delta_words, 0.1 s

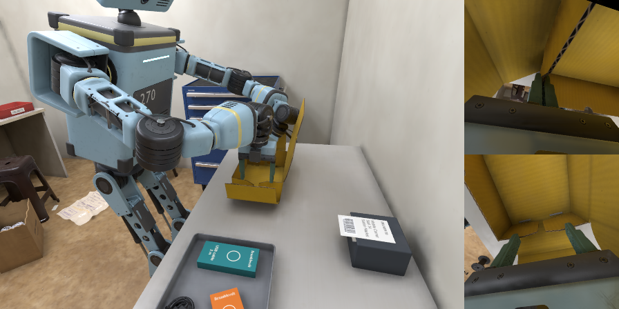R 61 427 704, -1 100 1, 97 1 -26, 83. L 86 464 942, -52 84 14, -26 0 -97, 2. Base. Camera 518, -2 44 90, 100 5 0

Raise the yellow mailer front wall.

R left 3 down 12 tipnear 1 ccw 1 tipright 2 open 1 L down 6 tipaway 0 open 13 B500500500
